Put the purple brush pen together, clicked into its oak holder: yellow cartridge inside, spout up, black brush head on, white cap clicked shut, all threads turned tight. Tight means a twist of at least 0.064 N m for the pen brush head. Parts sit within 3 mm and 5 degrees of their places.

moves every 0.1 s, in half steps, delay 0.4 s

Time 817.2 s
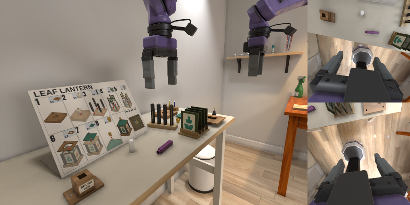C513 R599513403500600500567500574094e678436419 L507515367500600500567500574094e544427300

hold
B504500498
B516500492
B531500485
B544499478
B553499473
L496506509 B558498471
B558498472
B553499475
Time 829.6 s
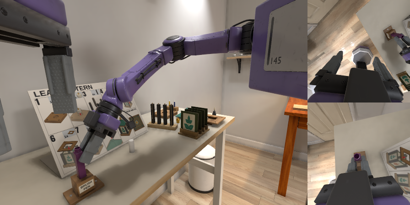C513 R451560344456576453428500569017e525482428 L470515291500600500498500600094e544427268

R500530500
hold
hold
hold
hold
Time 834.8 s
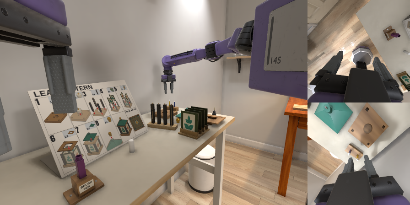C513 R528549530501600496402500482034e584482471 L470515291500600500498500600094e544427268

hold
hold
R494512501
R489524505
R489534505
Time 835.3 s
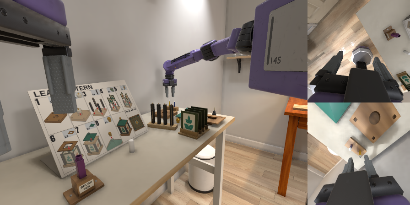C513 R530556536500600500402500478034e579482470 L470515291500600500498500600094e544427268

R493538504
R498532500
R500524500
R500514500
hold
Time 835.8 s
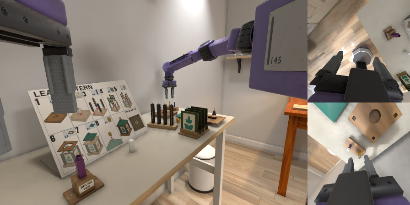C513 R529559536500600500402500478034e575483469 L470515291500600500498500600094e544427268

hold
R500500500500500500466
hold
hold
hold
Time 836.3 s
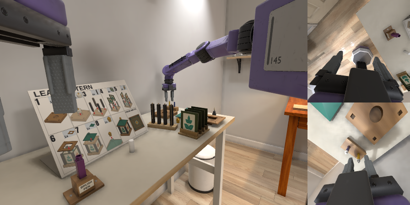C513 R528564536500600500402500478034e571484468 L470515291500600500498500600094e544427268

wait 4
R500498498
hold
hold
hold
R500476500
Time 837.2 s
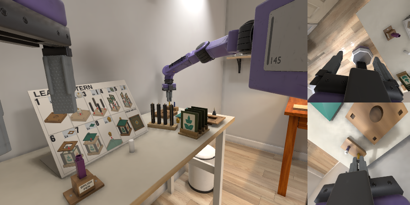C513 R528564536500600500402500478008e571484468 L470515291500600500498500600094e544427268

R500450498
R498420492
R493400479
R481392449
R468390419
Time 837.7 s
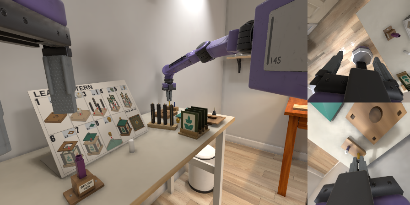C513 R528562536500600500402500478008e572484469 L470515291500600500498500600094e544427268

R458398393
R450408376e546512502
R448422364
R444436357
R443446353
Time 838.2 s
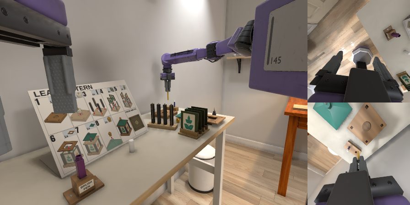C513 R524542527499600500402499478008e586483471 L470515291500600500498500600094e544427268

R441454351
R440460349
R440466347
R441470343
R441474343
